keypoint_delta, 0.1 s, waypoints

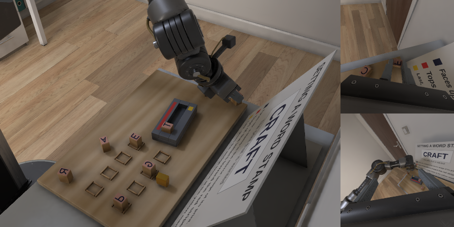R -256 203 519, 81 33 48, 37 34 -86, 110. L 147 616 694, 55 78 30, 48 0 -88, 23. Camera 680, -2 70 71, 100 3 0

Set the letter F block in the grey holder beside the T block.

R500500500 L499470501491500518513500478
